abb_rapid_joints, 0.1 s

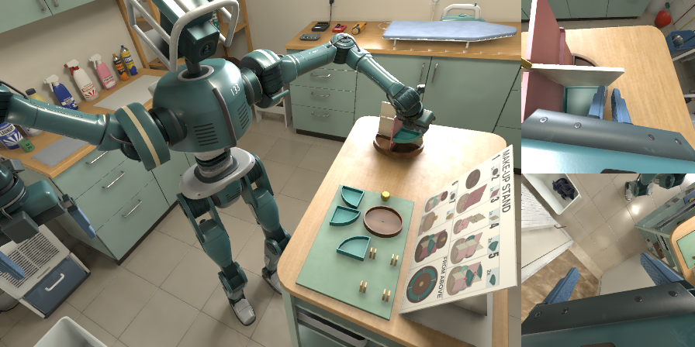R joints 13 134 -8 98 133 -92 1, 321 -467 1273, 0 0 -100, 0 100 0, 110. L joints 101 86 -121 94 -128 76 108, 383 641 977, 6 58 -81, 100 -2 6, 14. Torso joints 473. Base. Camera 822 -325 1667, -65 39 -65, 61 78 -14
T_ROB_R: MoveAbsJ [13.1,133.6,-7.9,98.3,133.1,-91.7,0.6], vmax, fine, tool0;
T_ROB_R: g_MoveTo 110.0;
T_ROB_L: MoveAbsJ [101.3,86.5,-120.5,94.0,-127.8,75.5,108.4], vmax, fine, tool0;
T_ROB_L: g_MoveTo 13.7;
Set_torso [473.1];
Set_base [0.0,0.0,0.0];

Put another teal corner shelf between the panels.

T_ROB_L: MoveAbsJ [101.5,86.2,-120.0,95.2,-127.9,76.6,108.6], vmax, fine, tool0;
